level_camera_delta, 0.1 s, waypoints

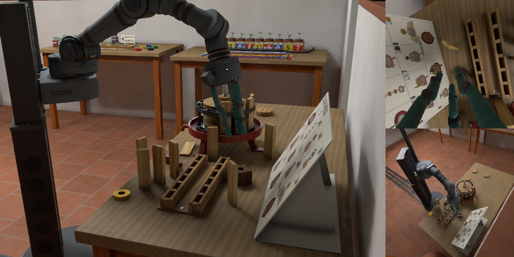R 118 373 1077, 22 94 -26, -97 18 -18, 36. Base. Camera 556, -1 32 95, 100 2 0

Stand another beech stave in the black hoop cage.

R487523437476484510500 B500500500
